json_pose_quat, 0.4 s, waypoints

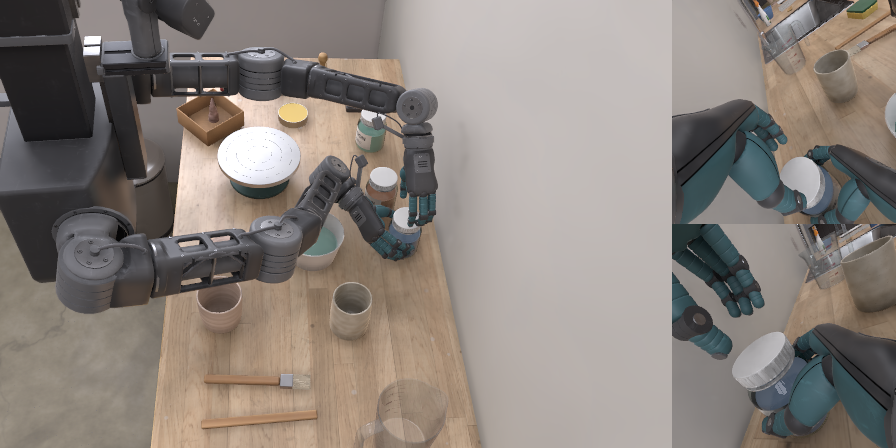R 665 -6 46, 89 -15 -44, -17 -99 -1, 66, tips 15 7 124, 22 88 125, 4 89 125, -12 91 122. L 653 -11 148, 0 0 -100, -2 100 0, 65, tips 15 -7 125, 21 -87 126, 4 -86 126, -12 -87 122. Base. Camera 252 -934 1249, 16 62 -77, 98 -17 7
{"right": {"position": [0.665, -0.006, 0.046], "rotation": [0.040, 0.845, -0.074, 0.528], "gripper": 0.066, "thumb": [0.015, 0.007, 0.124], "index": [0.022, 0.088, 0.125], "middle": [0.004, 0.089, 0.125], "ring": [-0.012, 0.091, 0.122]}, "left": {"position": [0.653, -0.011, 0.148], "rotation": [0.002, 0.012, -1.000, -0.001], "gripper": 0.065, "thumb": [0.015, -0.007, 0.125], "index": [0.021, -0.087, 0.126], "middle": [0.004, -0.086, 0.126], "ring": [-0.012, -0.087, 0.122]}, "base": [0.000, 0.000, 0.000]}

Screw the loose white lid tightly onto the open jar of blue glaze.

{"right": {"position": [0.665, -0.007, 0.044], "rotation": [0.039, 0.846, -0.074, 0.527], "gripper": 0.094, "thumb": [0.015, -0.010, 0.123], "index": [0.021, 0.100, 0.126], "middle": [0.004, 0.104, 0.125], "ring": [-0.012, 0.104, 0.122]}, "left": {"position": [0.647, 0.008, 0.218], "rotation": [0.000, 0.057, -0.998, -0.002], "gripper": 0.054, "thumb": [0.015, -0.015, 0.124], "index": [0.021, -0.081, 0.125], "middle": [0.004, -0.080, 0.126], "ring": [-0.012, -0.080, 0.122]}}
